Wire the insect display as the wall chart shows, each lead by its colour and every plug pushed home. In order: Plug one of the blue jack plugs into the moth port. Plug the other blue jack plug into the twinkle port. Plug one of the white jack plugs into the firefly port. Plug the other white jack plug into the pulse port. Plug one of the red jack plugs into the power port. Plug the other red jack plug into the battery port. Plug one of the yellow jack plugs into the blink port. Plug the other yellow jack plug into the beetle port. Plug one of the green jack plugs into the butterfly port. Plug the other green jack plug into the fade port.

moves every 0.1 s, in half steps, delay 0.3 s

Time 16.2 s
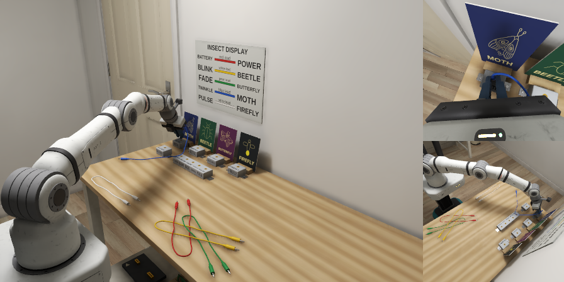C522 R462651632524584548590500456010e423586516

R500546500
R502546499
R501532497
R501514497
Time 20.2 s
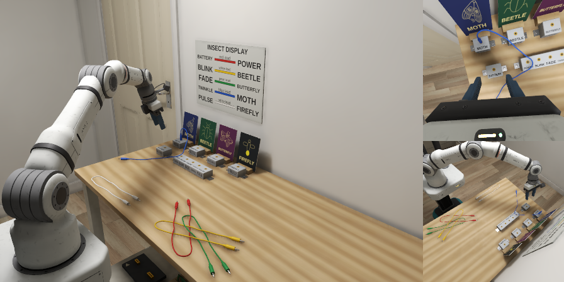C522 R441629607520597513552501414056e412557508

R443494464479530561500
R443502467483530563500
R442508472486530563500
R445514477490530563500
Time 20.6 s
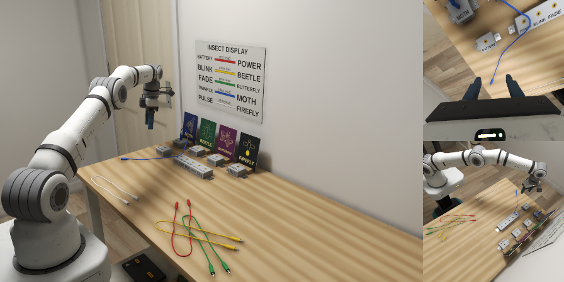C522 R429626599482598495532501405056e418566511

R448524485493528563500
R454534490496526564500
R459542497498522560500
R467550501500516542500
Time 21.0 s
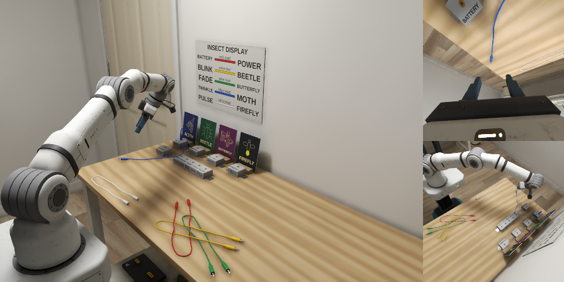C522 R418628594442581495511501401056e424566509

R474552501502508523500
R484536501
R491522501
hold
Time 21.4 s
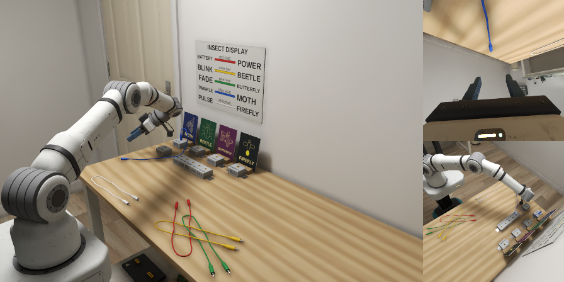C522 R410637593417556503497501400056e429569509

hold
hold
R496510501500500500472
R488522501
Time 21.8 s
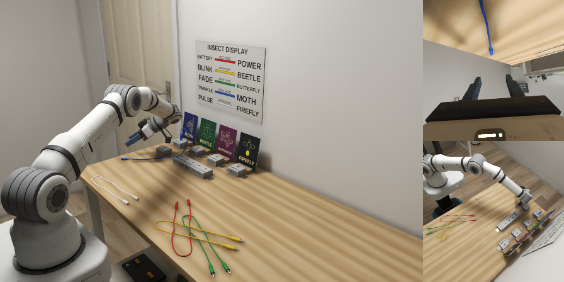C522 R408641593416554504496501400056e429572510

R480542502
R473556504498502501500
R473564504
R478562503
R487552502
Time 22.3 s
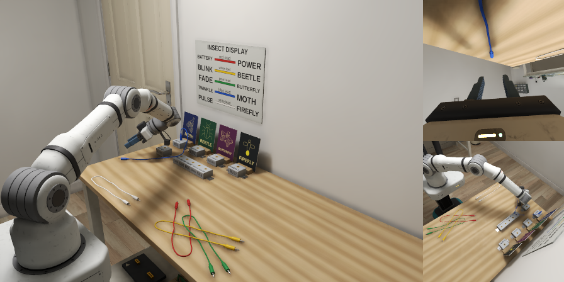C522 R406646593416554504496501400037e428574511

R491540501500500500473
R496524501
R497512499
hold
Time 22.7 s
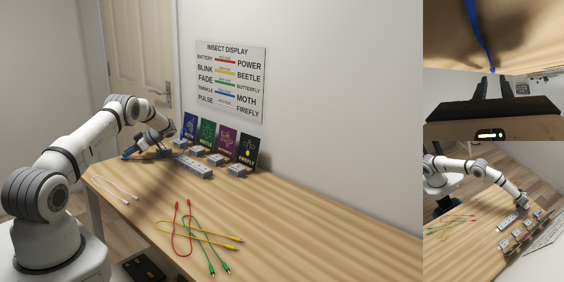C522 R402658594416554504496500400028e427582514

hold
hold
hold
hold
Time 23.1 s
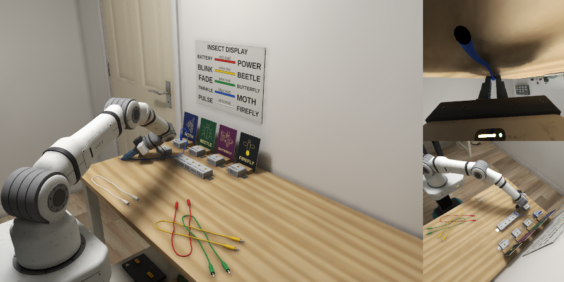C522 R401662594416554504496500400010e426584514

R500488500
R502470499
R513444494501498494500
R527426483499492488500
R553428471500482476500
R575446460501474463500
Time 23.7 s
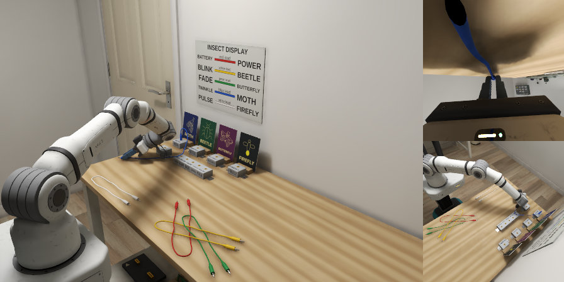C522 R401659594416554504496500400010e426582514

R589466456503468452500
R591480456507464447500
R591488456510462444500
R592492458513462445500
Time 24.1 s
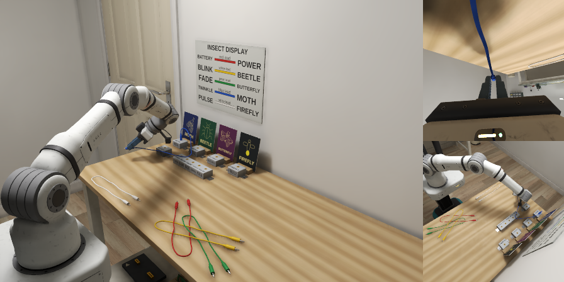C522 R409647590423563498504501400011e427570510

R594492460517462447500
R595492461520462448500
R594490464524462450500
R594490467526462450500
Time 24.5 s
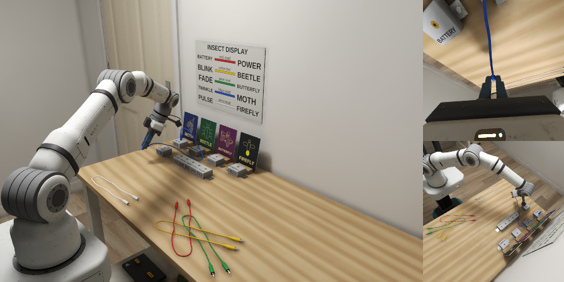C522 R430643580457589487531501405010e427558505

R594488467530462452500
R594486467534464454500
R592486468538464457500
R590488472539464461500
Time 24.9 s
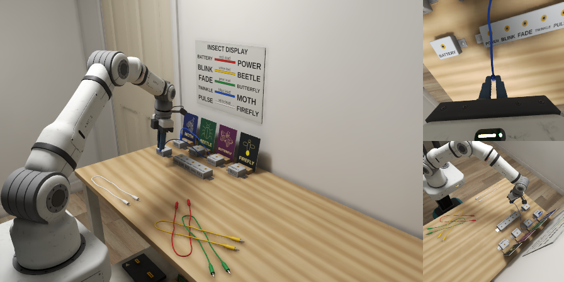C522 R449641573492600496556501417010e425543496

R592492471538464464500
R592500471536468471500
R579516474527478479500
R565532482516488489500
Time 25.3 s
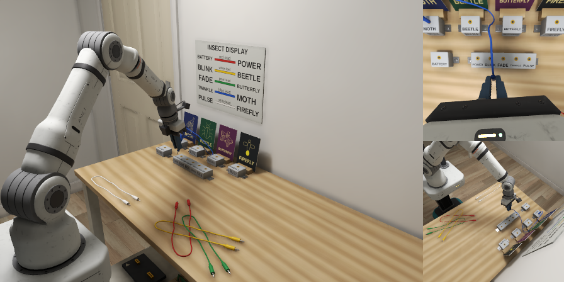C522 R467638567519595523575500434010e425529483

R539542490508494494500
R519536496
R504524499
R501510502
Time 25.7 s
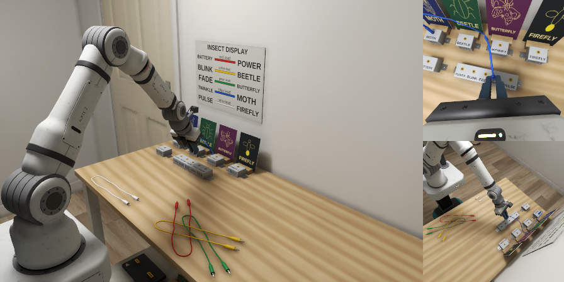C522 R482640562527586543585500447010e432527477

R500504500
hold
hold
R500500500
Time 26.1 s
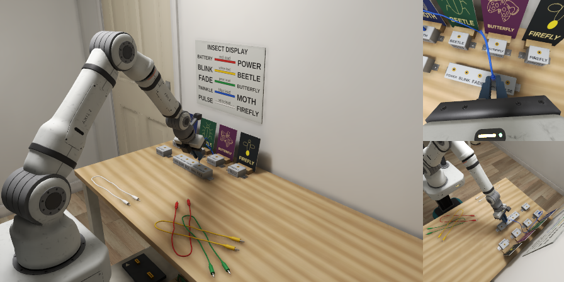C522 R486646562528584546586500449010e435530479

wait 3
R498506501
R499512503
R499516503
R499512503
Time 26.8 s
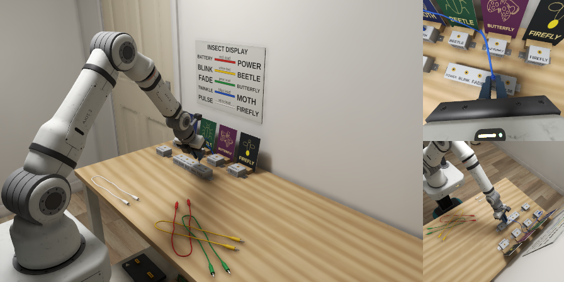C522 R486647562528584546586500448010e435530480

R500510500
R500510500
R499508498
hold
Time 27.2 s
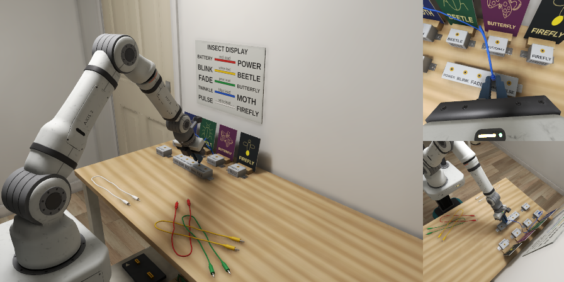C522 R486650562528584546586500448010e435532481

hold
R499512498
R499520498
R499530498
R499536498
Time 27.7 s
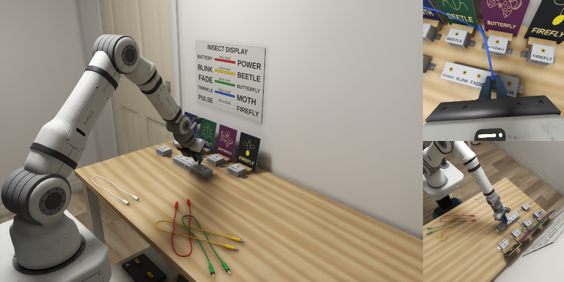C522 R486650562528584546586500448010e436533481

R499538498
hold
R499508498
R499498498
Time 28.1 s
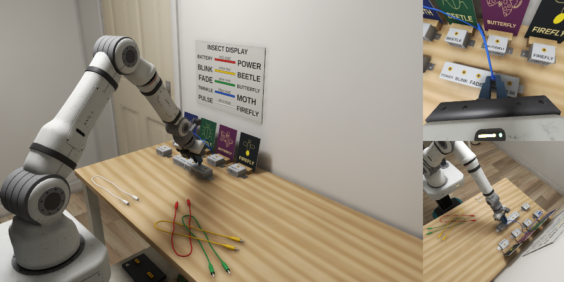C522 R486652562529583548586500448011e436534482

R499496498
hold
hold
R499496498500500500513
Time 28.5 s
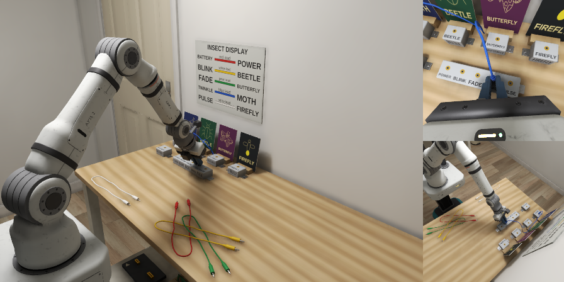C522 R486654562528584546586500449010e436534483

hold
hold
hold
hold
hold
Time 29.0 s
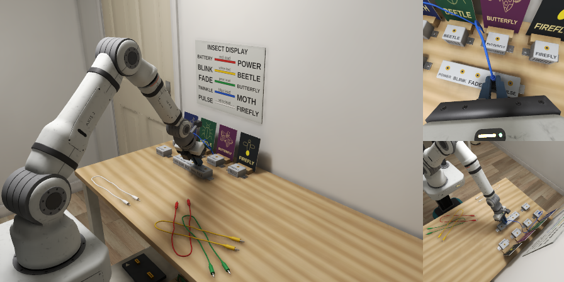C522 R486654562528584546586500448011e436534483

hold
hold
R498488494
R491474487
R472454473497496499500
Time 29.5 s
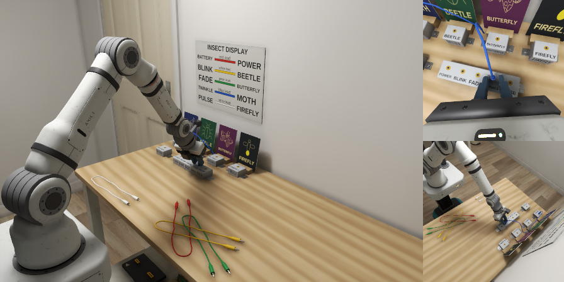C522 R486653562528584546586500448023e436534483

R453446460492490498500
R435450452478476500500
R423468449462466502532
R421484450452458501500
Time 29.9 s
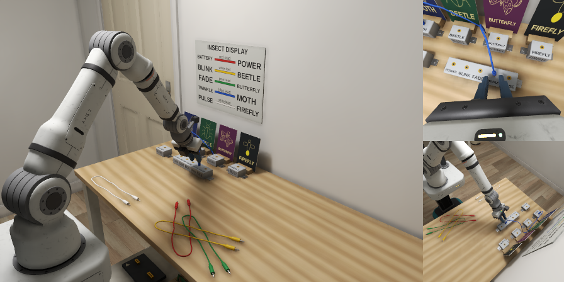C522 R482647559527585545587499450023e434530479

R425492452447456498500
R429496454446456496500
R433498456446458496500
R436500457445460494500
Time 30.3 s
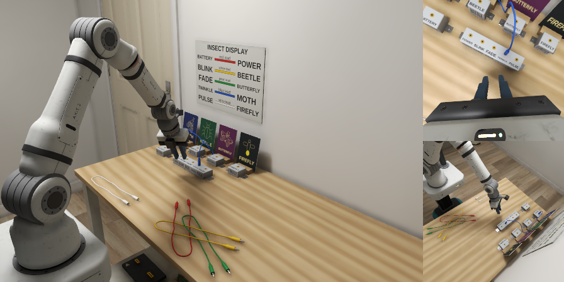C522 R467641548518594528596489474023e426521472

R439500457445460492500
R440500459444460490500
R444496461444462490500
R447496462445464487500
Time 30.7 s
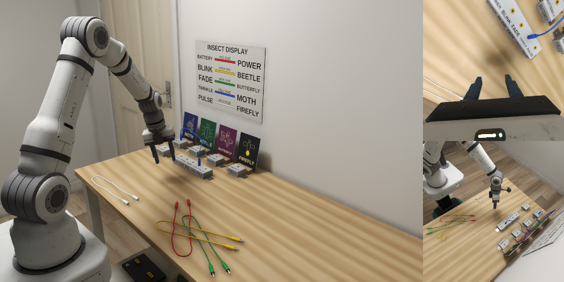C522 R454640539519598496598481509055e419521475

R449494462445464484500
R451494464444464483500
R451492464445466480500
R447496462448468480500
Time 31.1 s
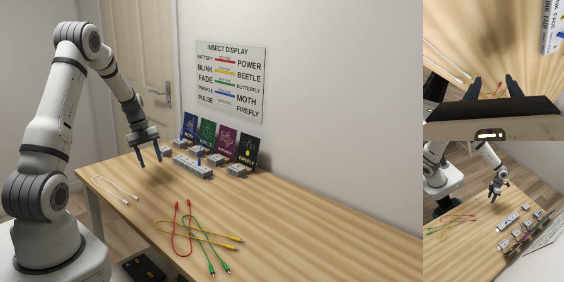C522 R443639531532589467589483541055e411524481

R444498461451468483500
R448506463462474487500
R456514467474482491500
R477516477485492496500
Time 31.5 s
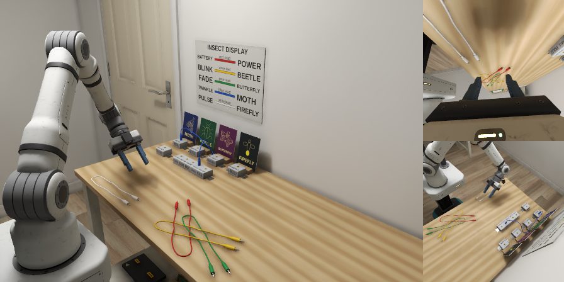C522 R432638523554566448574492567055e401530490

R492512488
R501508497
hold
hold
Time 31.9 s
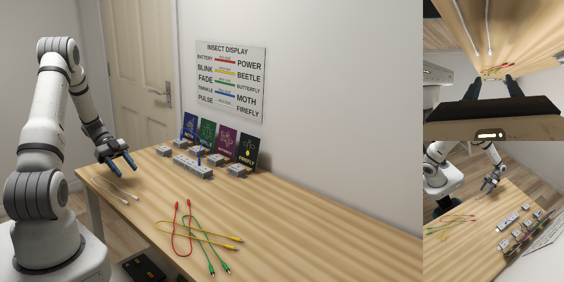C522 R425640518563554444566500575055e392535494

hold
R505510494498500501472
R511522488498502501500
R518540480500504500500
R522554475500506500500
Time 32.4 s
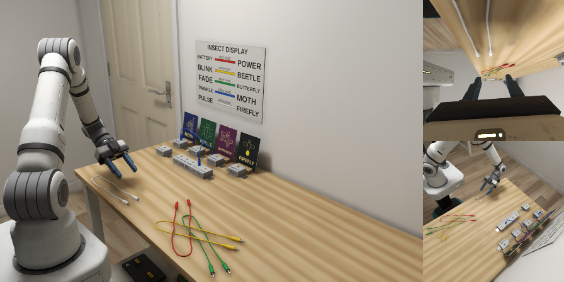C522 R425641518563554444566501575055e392535494

R522564475
R520562479501504502500
R514552485
R508542490500502500473
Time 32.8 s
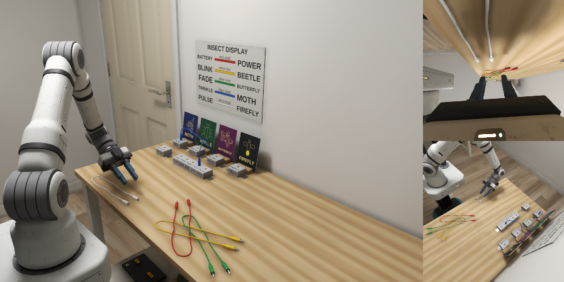C522 R428649514561554442568501573031e394539497

R502526496500500500500
R500514500
hold
hold
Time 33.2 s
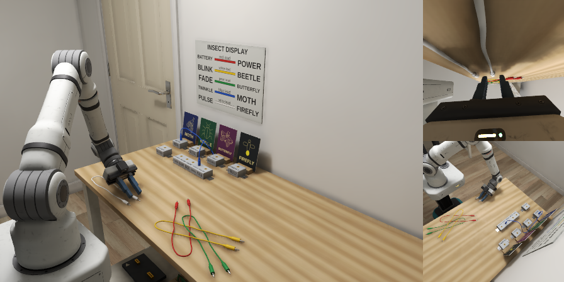C522 R431660511560554441569502572027e396545502

hold
hold
hold
R499488496
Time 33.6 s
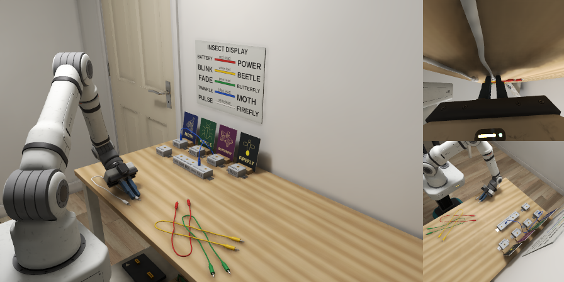C522 R432661511560554441569501572010e396546503

R501472497
R513442505502504503500
R531424513506508505500
R556428525515520514500
R573446532524532520500
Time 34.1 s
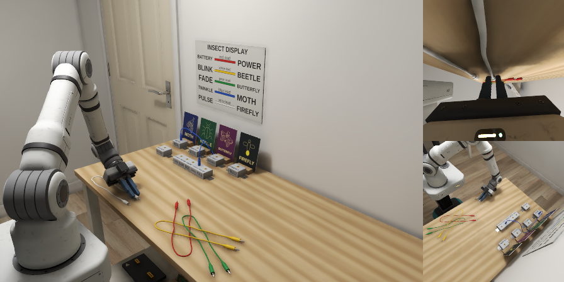C522 R432659511560554441569501572010e397544502

R583468540533542523500
R582482541539546524500
R578490543545548523500
R578494543547548519500
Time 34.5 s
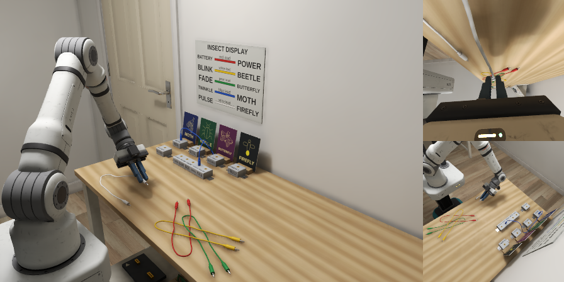C522 R441645515546565440578502562010e407534493

R580494545548548513500
R582494548548548510500
R585494548549548505500
R587492549550548502500
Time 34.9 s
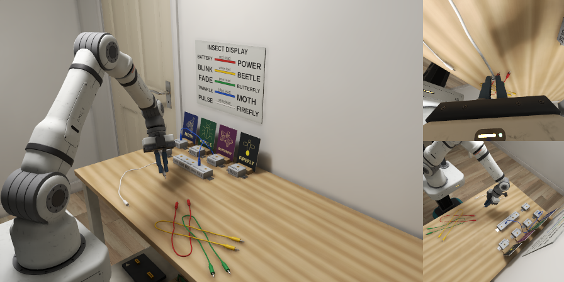C522 R458643524515586452594501533010e423531486

R587490549549546497500
R590490549549548493500
R592488548548548489500
R595488549549548486500
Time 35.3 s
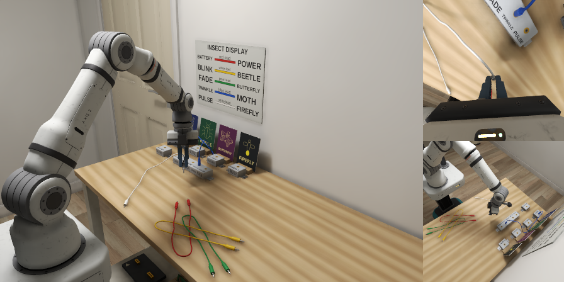C522 R475642534499598482600501499010e435530479

R596488548547548480500
R598490547545548476500
R600496545539544475500
R600504545533538477500
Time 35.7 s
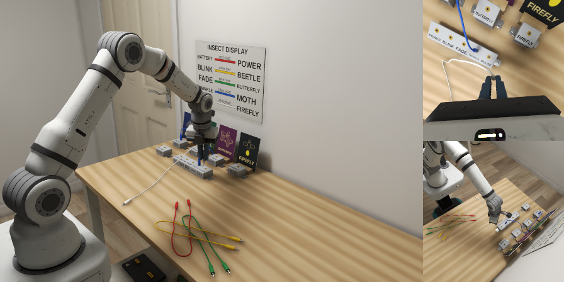C522 R494639544505599516594500466010e442530474

R589520541522526482500
R567536534514516488500
R539542522
R516540513
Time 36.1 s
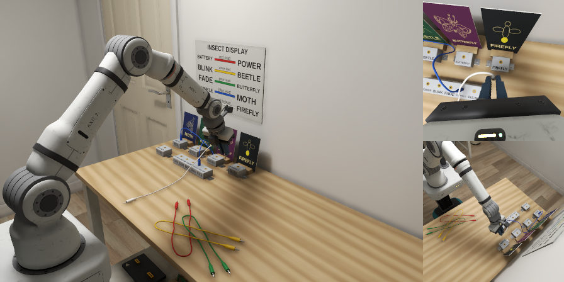C522 R515638553529589536579500439010e446534475

R503526505
R498514501
R497506499
hold
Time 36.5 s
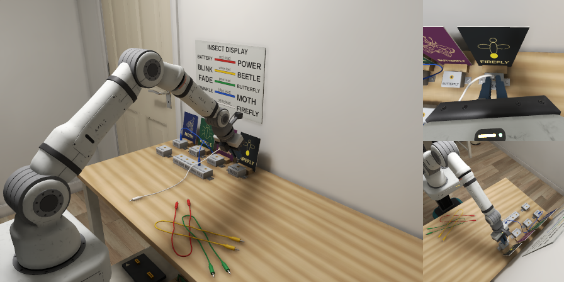C522 R525645558536585539574500433010e452542479

hold
hold
hold
R500500500
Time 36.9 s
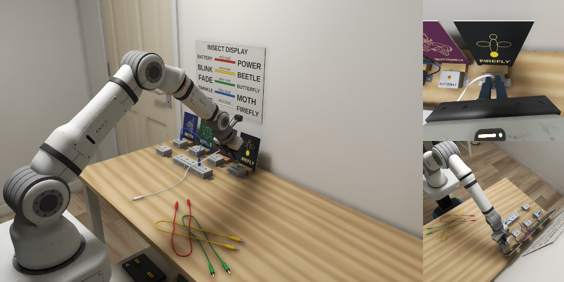C522 R525647558536585540574500433010e452543480

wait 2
R500504500
R498508501
R498510501
R500510500
R500512500
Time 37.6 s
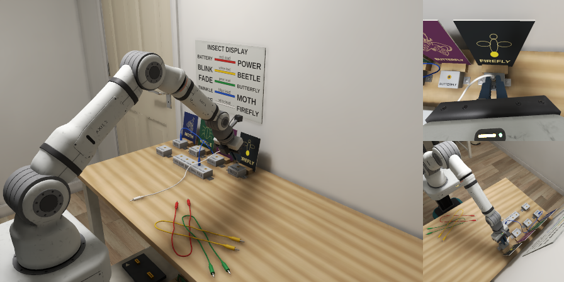C522 R525648558536585539574500433010e453543480

R500512500
hold
hold
hold
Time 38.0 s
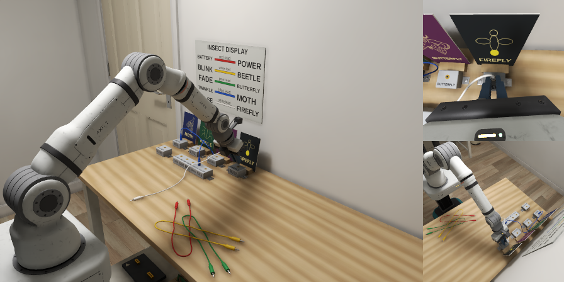C522 R525650558536585539574500433010e453544481

R500510500
R500520500
R500532500
R500538500
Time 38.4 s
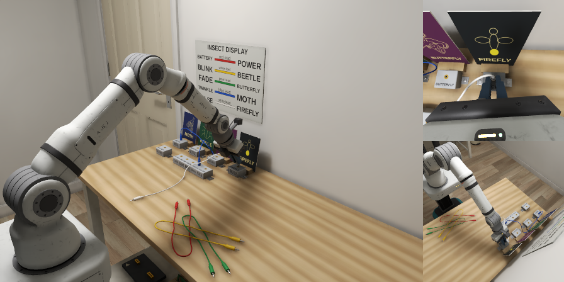C522 R525651558536585540574500433010e453545481

R498538501
R498526501
R497512499
R497502499
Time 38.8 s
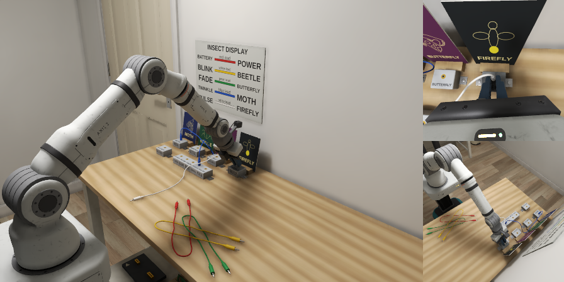C522 R525654559537583541574500433011e454546482

R497498499
hold
hold
R497498499500500500513
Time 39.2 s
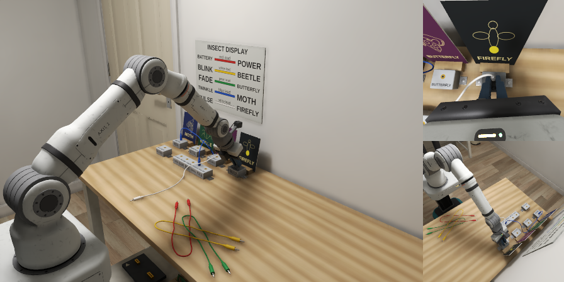C522 R525654559536584540574499433010e454546481

R497500499
hold
hold
hold
hold
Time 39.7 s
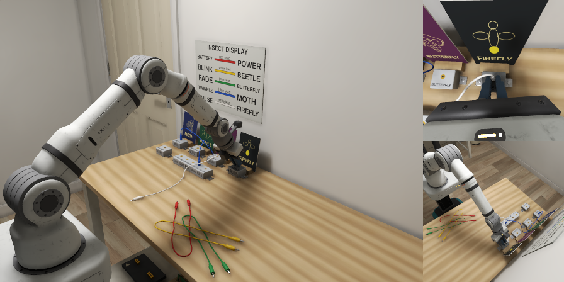C522 R525654559536584540574499433011e454546481

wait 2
R497488495
R490472490498500501500
R472452478497500502500
R450442466493502507540
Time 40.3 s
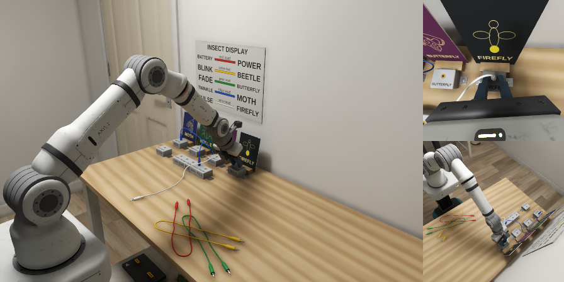C522 R525654559536584540574499433023e454546481

R427444458481504518540
R413454451468506532540
R405468451458506541540
R405476451454508546540
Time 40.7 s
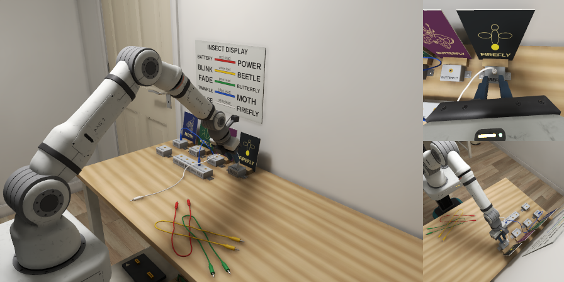C522 R519645554534586537574500433023e449538477

R402482453453508547534
R402484453452508550500
R401482452453508552500
R400480455455508551500
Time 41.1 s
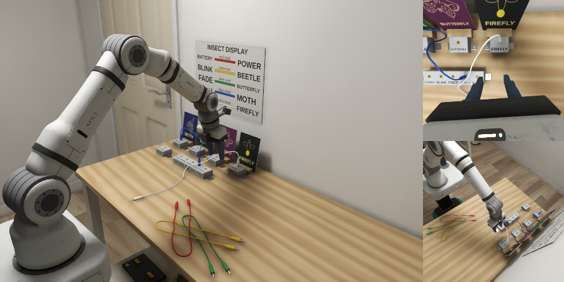C522 R504638546516597517572500430046e443532475

R400478455455508551500
R402478456456508552500
R402476456457508554500
R400474457459508553500
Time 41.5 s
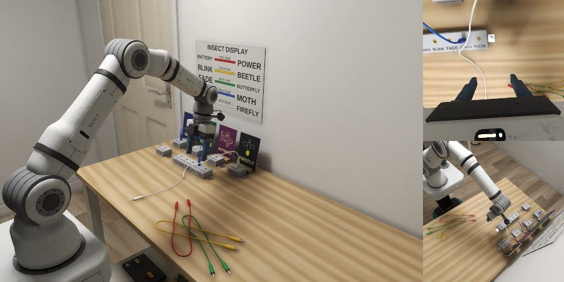C522 R482634535479596481566500425076e443536480

R397476457463506548500
R401482459470506540500
R413494463481504525500
R433506471492502513500
